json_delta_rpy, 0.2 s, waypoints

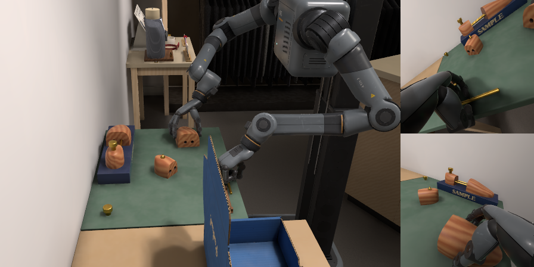R 465 43 33, -6 42 -91, 99 14 0, 78, tips 17 0 124, 28 94 125, 6 95 125, -17 93 121. L 333 314 0, -1 1 -100, -94 -33 0, 8, tips 18 -29 108, 25 -64 109, 6 -44 75, -13 -40 67. Base. Camera 475 1337 703, -4 -89 -46, -100 4 2

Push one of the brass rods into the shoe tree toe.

{"right": {"position": {"x": -0.9, "y": -0.2, "z": -5.1}, "rotation": {"roll": 0.0, "pitch": 0.1, "yaw": -0.1}, "grip": 0.66, "thumb": {"thumb_x": 0.5, "thumb_y": 13.1, "thumb_z": 1.0}, "index": {"index_x": 0.0, "index_y": -7.1, "index_z": 0.8}, "middle": {"middle_x": 0.0, "middle_y": -4.0, "middle_z": 0.0}, "ring": {"ring_x": 0.1, "ring_y": -2.1, "ring_z": 0.1}}, "left": {"position": {"x": 0.3, "y": 3.0, "z": -2.1}, "rotation": {"roll": -0.5, "pitch": -0.1, "yaw": 0.5}, "thumb": {"thumb_x": -0.1, "thumb_y": -0.1, "thumb_z": 0.0}, "index": {"index_x": 0.2, "index_y": 0.0, "index_z": 0.0}, "middle": {"middle_x": 0.0, "middle_y": 0.0, "middle_z": 0.1}, "ring": {"ring_x": -0.1, "ring_y": -0.4, "ring_z": -0.1}}}
